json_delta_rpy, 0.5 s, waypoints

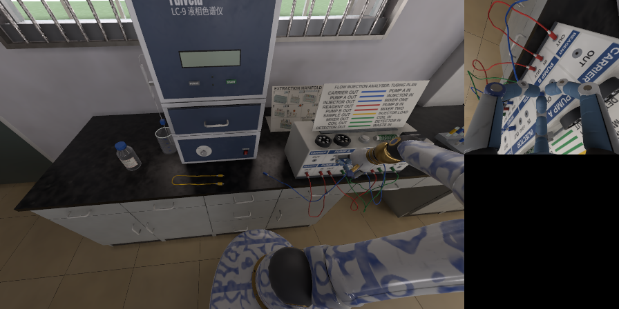R 429 -378 196, 48 2 -88, 88 5 48, 11, tips 0 -11 131, 13 7 133, -13 7 133. Base. Head -5 47. Camera 19 144 747, 68 -6 -73, -9 -100 0

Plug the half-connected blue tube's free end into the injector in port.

{"arm": {"position": {"x": 14.3, "y": 193.1, "z": -69.1}, "rotation": {"roll": 0.5, "pitch": 0.0, "yaw": 23.9}, "grip": 0.14, "thumb": {"thumb_x": 0.0, "thumb_y": -7.0, "thumb_z": 2.0}, "index": {"index_x": 2.5, "index_y": 1.8, "index_z": -0.5}, "middle": {"middle_x": -2.4, "middle_y": 2.3, "middle_z": 0.2}}, "base": {"forward": 0.2, "left": 0.0, "turn_left": 0.0}}
